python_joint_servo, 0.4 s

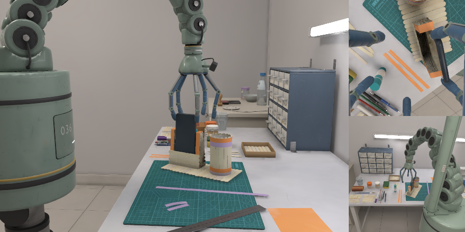R joints -37 16 12 20 -20 17 -140, 483 214 164, 1 2 -100, -99 15 -1, 116, tips 0 -63 192, 64 -21 191, 39 54 192, -37 51 192, -61 -20 192. Torso joints 182. Camera 520 -883 356, -9 98 -17, 100 9 -1
arm.servo_j([-0.637, 0.274, 0.204, 0.355, -0.344, 0.290, -2.437])
arm.gripper.move(0.116)
arm.move_thumb(0.000, -0.063, 0.192)
arm.move_index(0.064, -0.021, 0.191)
arm.move_middle(0.039, 0.054, 0.192)
arm.move_ring(-0.037, 0.051, 0.192)
arm.move_little(-0.061, -0.020, 0.192)
torso.move(0.182)

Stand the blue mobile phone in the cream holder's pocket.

arm.servo_j([-0.638, 0.277, 0.203, 0.354, -0.343, 0.289, -2.436])
arm.gripper.move(0.107)
arm.move_thumb(0.000, -0.068, 0.192)
arm.move_index(0.028, -0.009, 0.188)
arm.move_middle(0.017, 0.024, 0.189)
arm.move_ring(-0.040, 0.055, 0.192)
arm.move_little(-0.066, -0.022, 0.192)
